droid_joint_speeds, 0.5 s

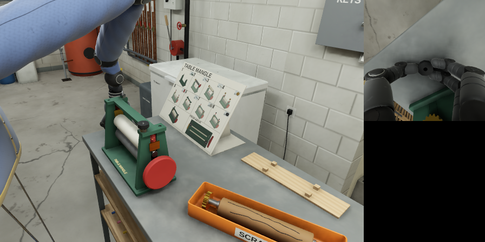R joints 117 -15 -118 106 -50 15 -128, 511 292 1, 0 0 -100, 93 -37 0, 23, tips 0 -23 157, 15 23 159, -15 21 159. Torso joints 641. Camera 447 -744 581, 29 84 -45, 95 -31 2

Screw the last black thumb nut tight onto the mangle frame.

[0.06, 0.02, 0.05, 0.02, -0.02, 0.05, -0.02, 0.95, 0.000, 0.002, 0.000, 0.000, -0.002, -0.001, 0.000, -0.002, -0.002, 0.001]
